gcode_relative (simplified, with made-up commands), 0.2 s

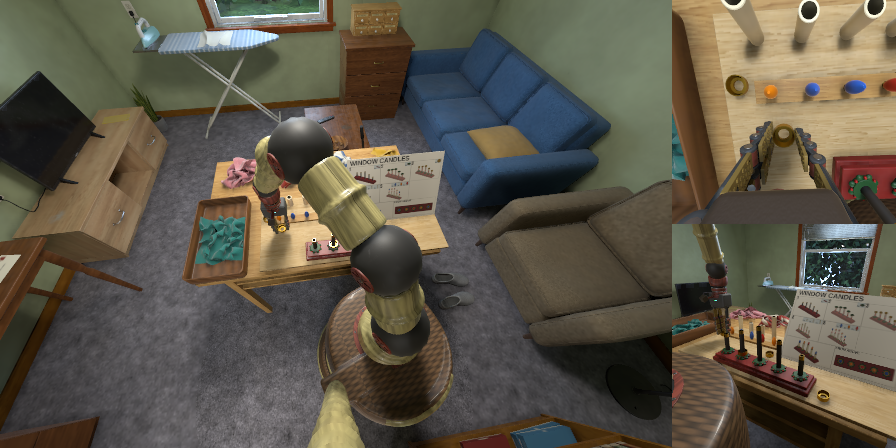R 596 147 69, 0 1 -100, -34 -94 -1, 34. Camera 41 163 925, 46 -24 -86, -45 -89 0

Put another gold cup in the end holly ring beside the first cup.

G91 G1 X-23.6 Y-18.6 Z22.7 A0.0 B0.0 C0.0 S24.3
